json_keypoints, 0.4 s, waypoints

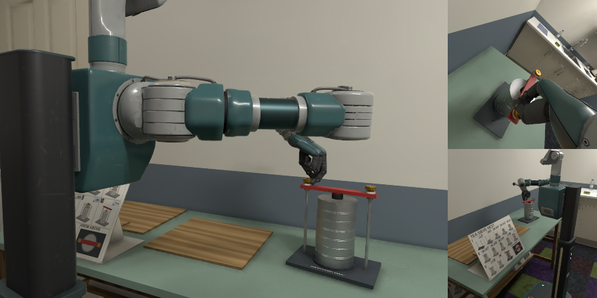R 531 -291 245, 1 1 -100, 10 -100 -1, 0, tips 33 50 117, 25 50 126, 7 53 125, -10 43 57, -22 41 52. Base. Camera -366 -553 416, 84 53 -10, 54 -84 2
{"arm": {"points": [529.9, -292.3, 365.4, 530.1, -280.8, 245.5, 532.0, -300.7, 245.3], "thumb": [32.7, 50.0, 117.4], "index": [24.7, 50.1, 125.5], "middle": [6.9, 53.4, 125.3], "ring": [-9.9, 42.5, 56.8], "little": [-21.9, 41.5, 51.7]}, "base": [0.0, 0.0, 0.000]}

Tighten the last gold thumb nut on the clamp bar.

{"arm": {"points": [529.1, -284.5, 363.6, 528.2, -271.5, 243.9, 530.5, -291.5, 243.4], "thumb": [21.6, 72.8, 105.5], "index": [17.1, 29.1, 114.8], "middle": [3.9, 33.1, 112.6], "ring": [-9.9, 42.6, 56.5], "little": [-21.5, 41.4, 51.7]}, "base": [0.1, 0.2, 0.002]}
